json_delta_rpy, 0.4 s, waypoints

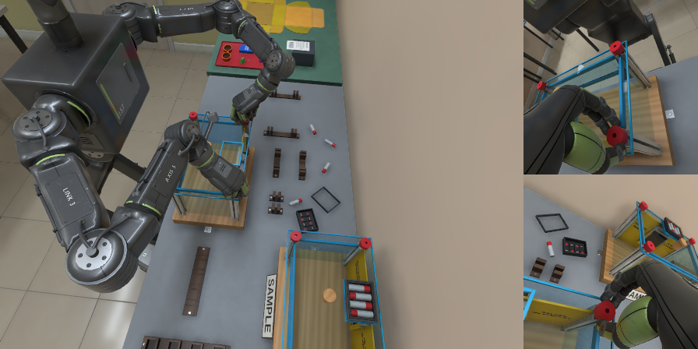R 418 -186 212, -1 1 -100, 95 -30 -1, 19, tips 14 28 124, 24 63 125, 6 62 125, -10 43 56, -22 42 51. L 418 91 212, 1 -1 -100, 92 39 1, 19, tips 16 -29 124, 24 -64 125, 5 -62 125, -10 -43 56, -22 -42 51. Base. Camera 519 -572 892, -3 55 -83, 100 10 3

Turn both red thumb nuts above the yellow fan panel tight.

{"right": {"position": {"x": 1.2, "y": -0.3, "z": -0.3}, "rotation": {"roll": -0.6, "pitch": 0.5, "yaw": -16.4}, "grip": 0.06, "thumb": {"thumb_x": 3.8, "thumb_y": 21.3, "thumb_z": -6.7}, "index": {"index_x": -1.8, "index_y": -9.6, "index_z": -3.4}, "middle": {"middle_x": -0.5, "middle_y": -8.8, "middle_z": -3.7}, "ring": {"ring_x": -0.3, "ring_y": -0.6, "ring_z": 0.2}, "little": {"little_x": 0.8, "little_y": -0.8, "little_z": 0.4}}, "left": {"position": {"x": -0.6, "y": 1.5, "z": -0.6}, "rotation": {"roll": 0.5, "pitch": -0.1, "yaw": -16.5}, "grip": 0.05, "thumb": {"thumb_x": -1.5, "thumb_y": -18.5, "thumb_z": -6.0}, "index": {"index_x": -1.1, "index_y": 10.8, "index_z": -3.0}, "middle": {"middle_x": 0.1, "middle_y": 9.0, "middle_z": -3.7}, "ring": {"ring_x": -0.1, "ring_y": -0.3, "ring_z": -0.2}, "little": {"little_x": 0.6, "little_y": 0.4, "little_z": 0.2}}, "base": {"forward": -0.4, "left": 0.1, "turn_left": 0.0}}
